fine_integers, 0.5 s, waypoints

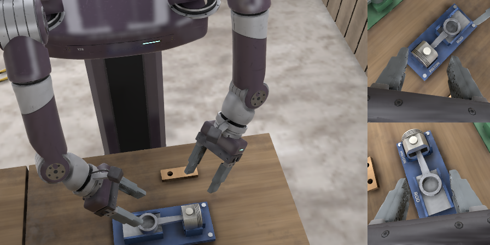R 475 -12 125, 14 67 -73, 98 -20 0, 60. L 453 140 173, 35 -48 -80, -81 -59 0, 60. Base. Camera 1012 3 1052, -63 11 -77, 17 99 0
47549,-1242,12535,-19807,-16090,-7870,6045,45302,13959,17312,24425,-12451,8120,5959,0,0,0

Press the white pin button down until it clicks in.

done
